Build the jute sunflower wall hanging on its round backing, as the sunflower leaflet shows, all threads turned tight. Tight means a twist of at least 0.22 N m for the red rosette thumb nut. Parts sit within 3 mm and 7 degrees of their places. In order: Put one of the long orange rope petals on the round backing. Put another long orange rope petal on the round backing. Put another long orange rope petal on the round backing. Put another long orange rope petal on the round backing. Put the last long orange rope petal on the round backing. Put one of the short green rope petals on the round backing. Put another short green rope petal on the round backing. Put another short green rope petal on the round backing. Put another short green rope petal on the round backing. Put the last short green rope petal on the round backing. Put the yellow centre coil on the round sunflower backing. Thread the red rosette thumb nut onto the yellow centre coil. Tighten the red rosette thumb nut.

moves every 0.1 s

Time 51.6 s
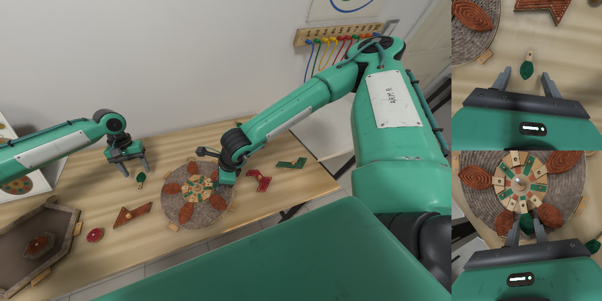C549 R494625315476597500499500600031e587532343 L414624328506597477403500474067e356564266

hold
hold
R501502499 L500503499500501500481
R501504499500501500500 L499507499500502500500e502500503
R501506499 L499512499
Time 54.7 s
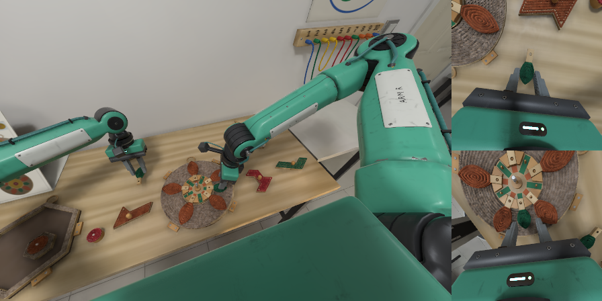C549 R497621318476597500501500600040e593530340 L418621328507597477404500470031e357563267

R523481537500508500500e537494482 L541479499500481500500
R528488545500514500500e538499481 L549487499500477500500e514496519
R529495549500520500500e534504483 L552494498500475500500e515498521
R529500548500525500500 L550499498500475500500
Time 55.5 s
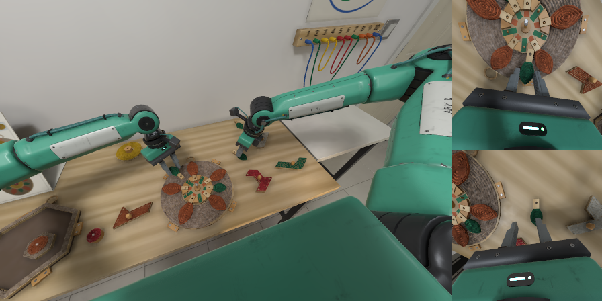C549 R517619352479597512553501585040e615534329 L452619327518597484437499422031e367564280

R507513511501511500500e501513502 L511514499501494500500
R503510505501506500500 L507511499501497500500
R501507501 L503508499
R500504500500501500500 L500504499
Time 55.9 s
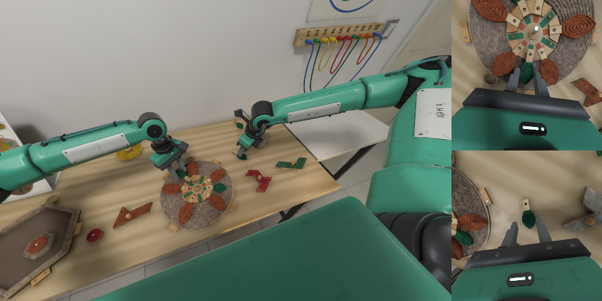C549 R519624355481597515562500578040e615538329 L456624327519597486442500419031e369567282

L499501499
hold
hold
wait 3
R499499498 L499500499
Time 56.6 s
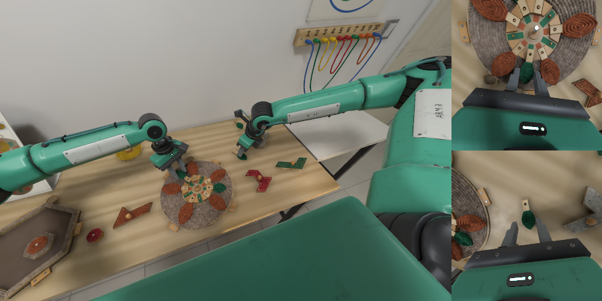C549 R519624355481597515562501578040e615538329 L456624327519597486442500419031e369567282

hold
L499499499
hold
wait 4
R500503500501499499508 L499501498500499500500
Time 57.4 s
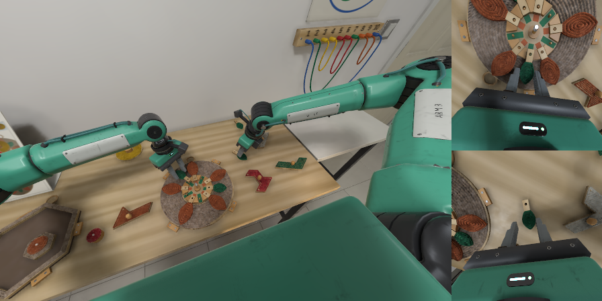C549 R519624355481597515562501578040e615538330 L456624327519597486442500419031e369567281

R501508501 L499504498
R501513502500498500500 L500506498
R500515501 L500507499
R500513500 L500507499
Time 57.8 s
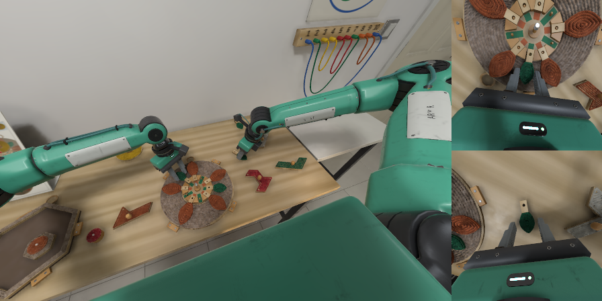C549 R519630356481597515560500580048e614540331 L455627327519597486442500418031e369568281

R500510499 L500507499
R500506499 L500505498
R500503499 L500503498
hold
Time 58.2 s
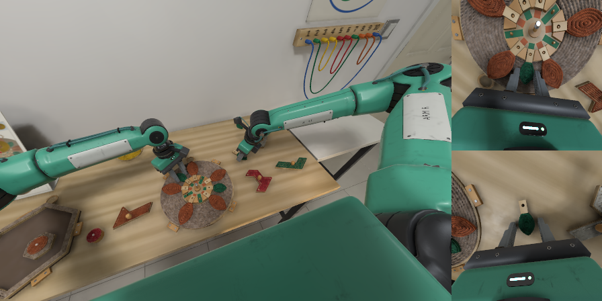C549 R519633356481597515560500580048e614542331 L456629326519597486442500418031e369569281

hold
hold
hold
L500499499
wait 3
R500499499500500500480 L499499499500500500509
hold
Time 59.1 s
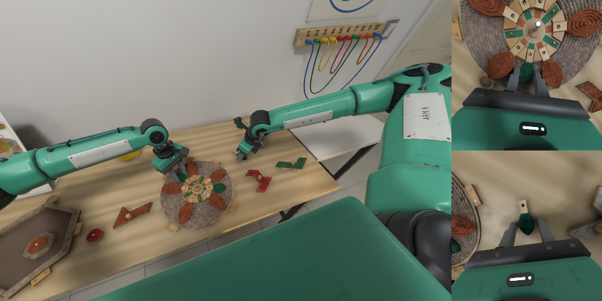C549 R519633356481597515560500580037e614542331 L456629326519597486442500418039e369569281

hold
hold
R499497499 L500498499
R499490499 L500493499
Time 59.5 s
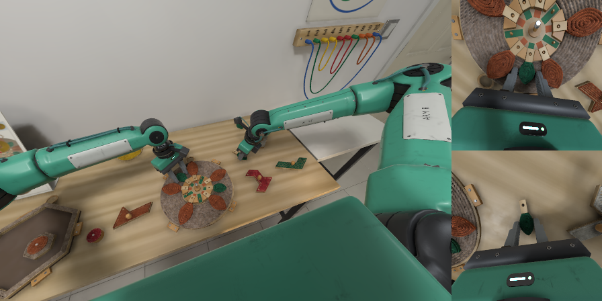C549 R519633356481597515560500580030e614542331 L455629326519597486442500418040e369569281

R499482498 L499486498
R496473495501503500500 L494479497
R491468491500507500500 L487475495500499500500
R484469485500512499500e486483506 L477475492
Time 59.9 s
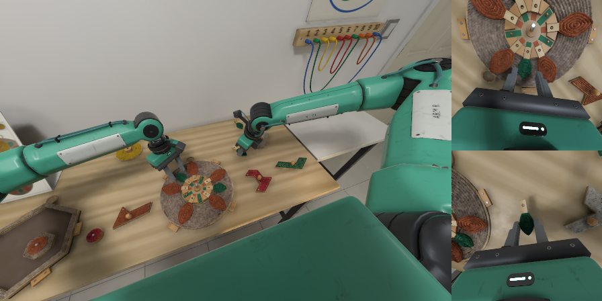C549 R517623354481597516564500577031e614538330 L453621326519597486443500418040e366566279

R478475479500517499500e478481511 L467479490501498500500
R473484473500519500500e468483515 L458487488501497500500
R471491469500519500500e462487518 L453492485500497501500
R470496465500518500500 L449496484500497501500
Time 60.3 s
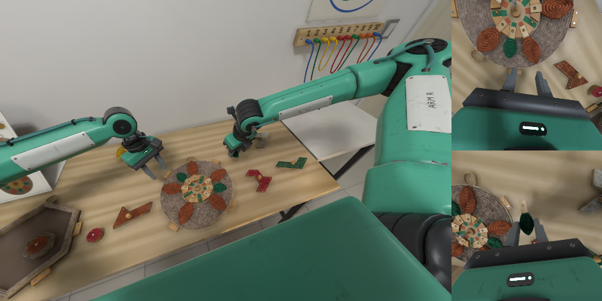C549 R507615344486597520582500558031e603531336 L437615321519597488446500416040e356562267

R470498463499516500500 L446499484500497501500
R472499461499514500500 L444500483500497501500e476497454
R473499460500511500500 L443500482501497501500e479495453
R475500458500508500500 L441499482501497502500e482495453
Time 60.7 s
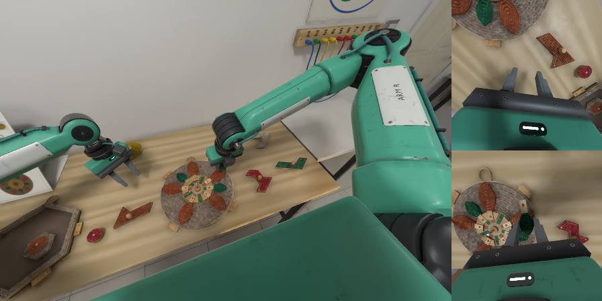C549 R496615331490597522591500541031e583529343 L417615316519598489449500414040e346561248

R477500457500507500500 L439499481500497502500e485496454
R479499457500505500500 L438499481500497501500e488497454
R481500458499503500500 L438500481500496501500e491497457
R484501460 L439499482500496502500
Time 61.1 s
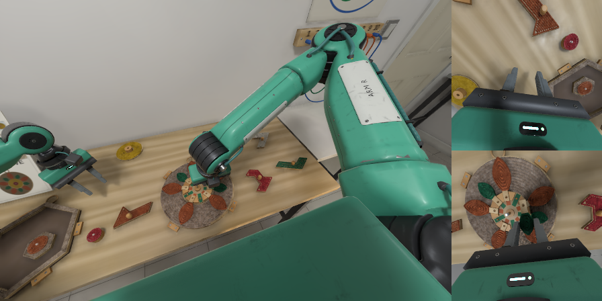C549 R485615311492597523594500533031e562527346 L388615308518598491454500411040e340559227

R488504464 L440499482501497502500
R492508470 L440499482501497502500
R494512476500500500500 L439499481500496502500
R496516483e475511500 L439499481500496502500
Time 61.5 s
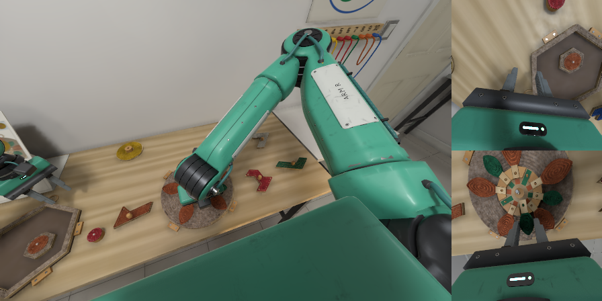C549 R481619299492597523595500532031e546530347 L362615301517598493458500409040e339558213

R498517489e482511500 L439499482500497502500
R500514493 L439499482500497502500
R500510496 L440499481500496502500
R501505499 L439498481501496502500
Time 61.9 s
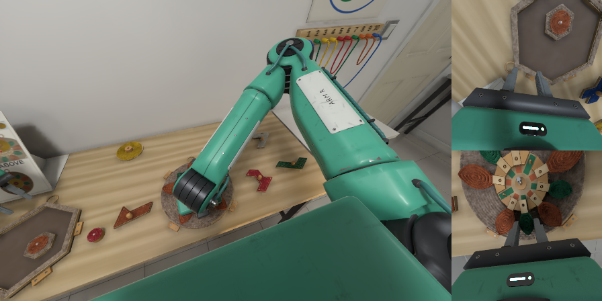C549 R480624295493597523595500532031e540534347 L339616294516599493462500407040e339558204

R501503499 L439498481501497502500e499496496
L439499481500497502500
L439499482500496502500
L439499482500496502500
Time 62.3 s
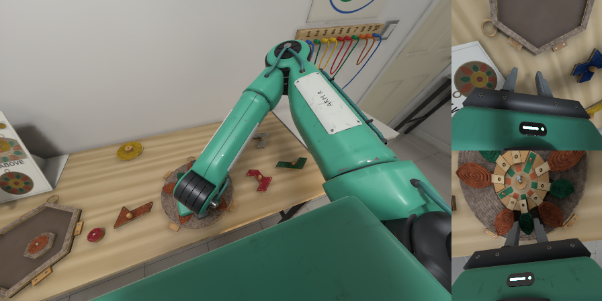C549 R480626295492597523595500533031e540535347 L309616286514599495468500405040e339557203

R501499500 L441499483501497502500
L447500484501497502500
L454502486500497502500
L464506490
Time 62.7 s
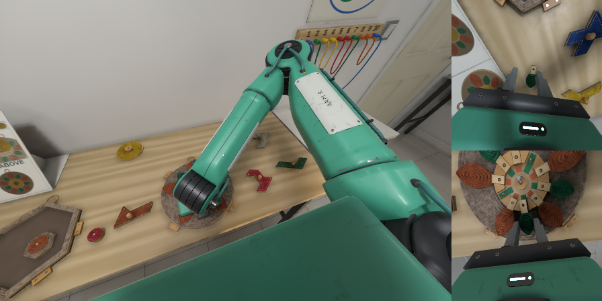C549 R480626295492597523595500533031e540535347 L286616279514599497473501404040e339558210

L473510493500499502500
R501499499500501500500 L482513495500499502500
L488514497
L494511499e502502511
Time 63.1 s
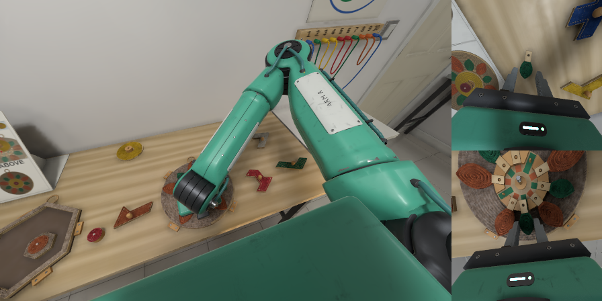C549 R480625295493597523595500532031e540535347 L277622277512599497474500403040e339560216

R502500500 L498508499e500500509
L500503499
L502501500
hold
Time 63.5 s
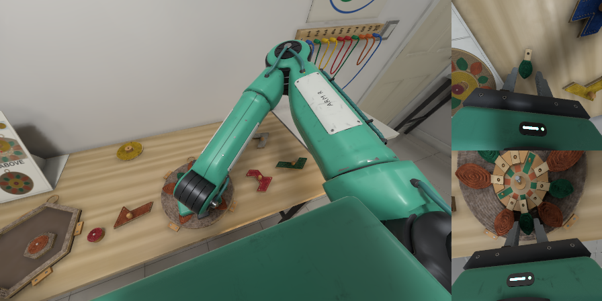C549 R480626295493597523595500532031e540535347 L276625277512599497474500403040e339560217

hold
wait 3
R502500500 L503498499
hold
hold
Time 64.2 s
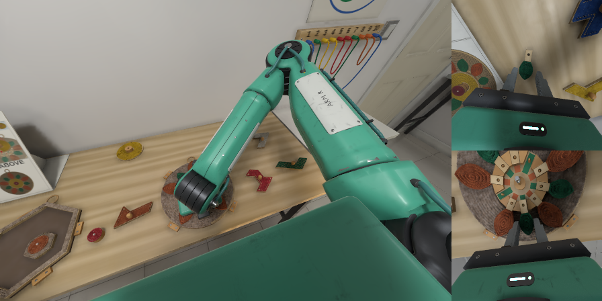C549 R480626296493597523595500532031e541535347 L276625277512599497474500404040e339560216

R502499499
hold
L501498500500499500508
R501501499 L500502500
R501503499 L499506500500498500500
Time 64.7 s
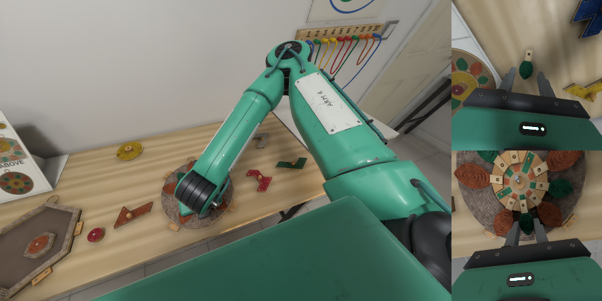C549 R480626295493597523595500532031e541535347 L276625277512599497475500403048e339560217

R500505499 L499511501
R500506499 L499513501
R501506500 L500512500
R502506500 L501508499
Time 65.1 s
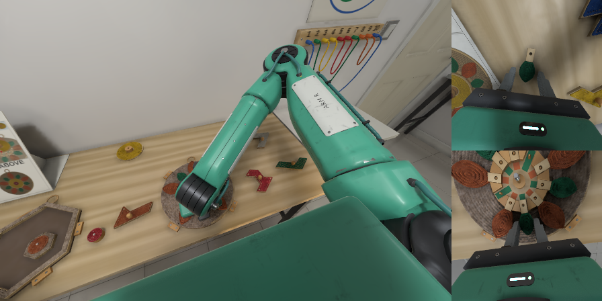C549 R480628295493597523595500532031e540538347 L275630277512599497476500403048e340562220

R502504499 L502504499
R501503499 L502501499
hold
hold
hold
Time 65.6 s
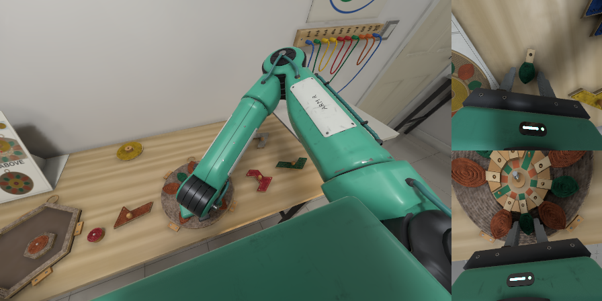C549 R480630295493597523595500532031e539539348 L275632277512599497476500403048e340563220

R501500500500500501510 L501499499500499500480
hold
hold
R501499499 L502498500
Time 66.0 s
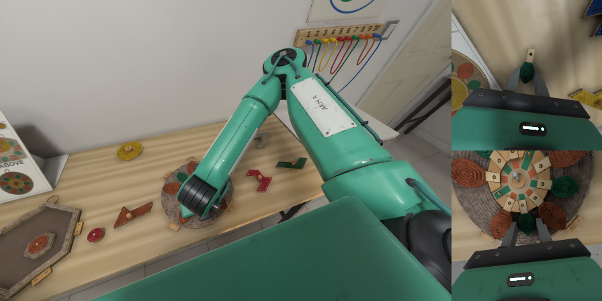C549 R480630295492597523595500532041e540539348 L275632277512599497477500403031e340563220

R501496499 L502495500
R501490499 L502488500
R502482502e506484498 L504479500501502501500
R503476506 L508470501501506501500
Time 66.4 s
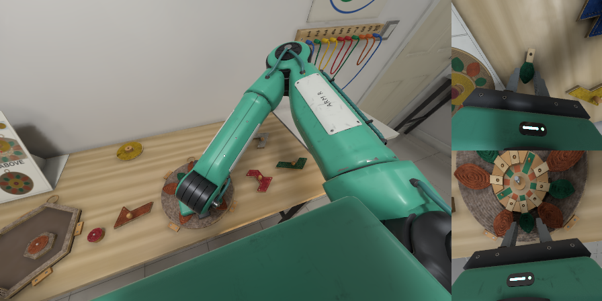C549 R480627296492597523595500532041e541536347 L276628277512599497476500403031e340562218

R504473514 L516467502500513500500
R506476524 L525470506500521500500
R507481535 L535477509500529500500
R509488544e545491499 L545486511500537500500
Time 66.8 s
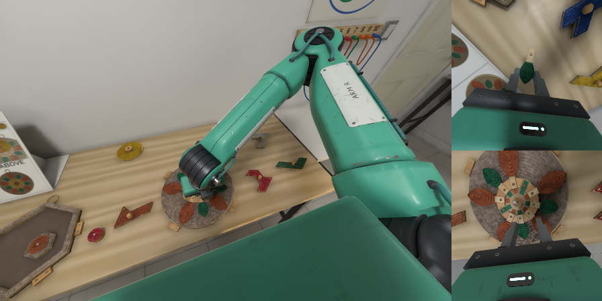C549 R482616308492597523595500532041e554529347 L287616280509599494444500417031e339558211

R511494552e547496498 L553492513499545499500
R513497557501499500500e546500497 L558496514499550499500
R515499560e545506497 L563498515500553499500
R517500561e540505495 L565499514500554499500
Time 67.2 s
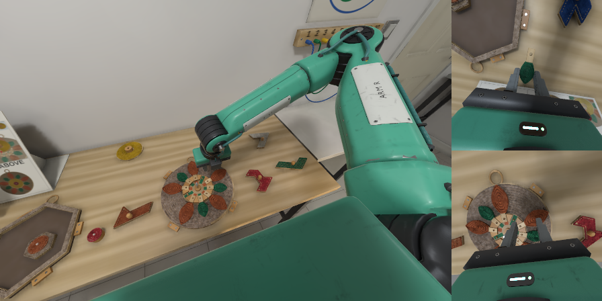C549 R488615332492597523595500533041e574528345 L311615286502599488403499476031e339557204

R518500561 L565500513500555499500
R519499561502499501500 L564500513500556499500
R521499560 L564500512500556499500e499498505
R522500560502498501500 L566499512500555499500e499497509
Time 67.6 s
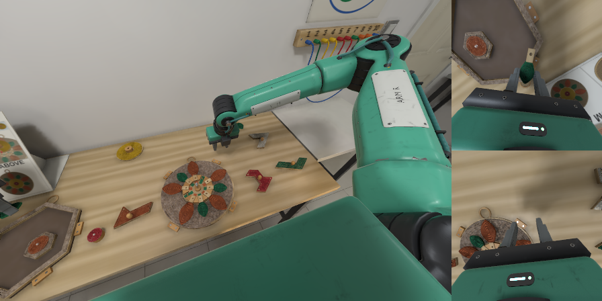C549 R496615358491597524594500534041e588532343 L338615291493599490415500553031e339557203

R522500559502498501500 L565499512500554500500
R524500558502498501500 L565500511500555500500
R525499558503498501500e516507495 L565499510500555499500
R527499558503497501500e512506496 L565499509499554499500
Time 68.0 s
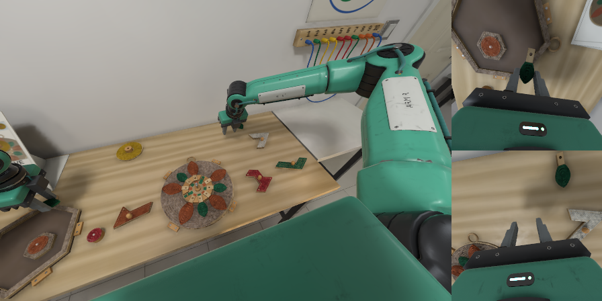C549 R506615382489596526593500537041e597535340 L364615295487599498479500598031e339557208

R526499556504496501500e510507497 L565499509500554499500
R526501551504497501500 L565500509500555499500e501500531
R522504543503497501500 L565500508500555499500e502500534
R519508534503497501500 L565499507500555500500e503500538
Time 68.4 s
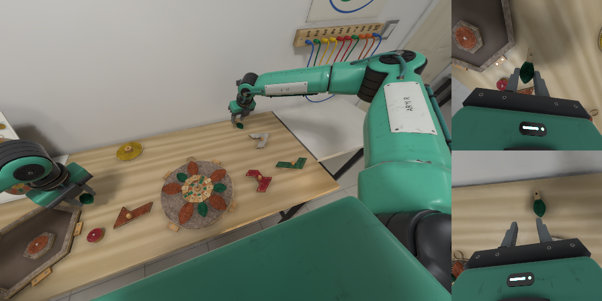C549 R516617403487595529591500542041e600538339 L391615299489599507556500583031e339557220

R515512526503498501500 L565499506500554499500e506501542
R511514518502498501500 L564499505500554499500
R507513511 L564499505500554499500
R503511506 L563500505500553499500
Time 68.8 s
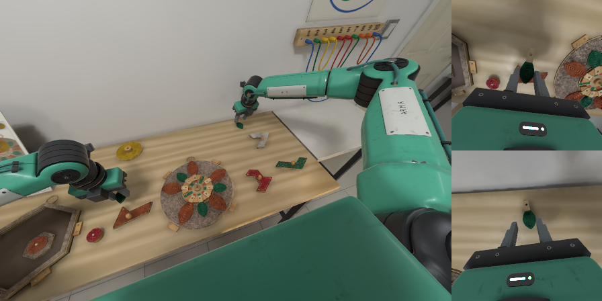C549 R520622409485594530590500544041e601542339 L415615300496599512596501529031e342558238

R501507502 L561500504500551499500
R500503500 L558499503500549499500e520500549
R501501499 L554500502500545500500e523500548
L547501501501540500500e523502541
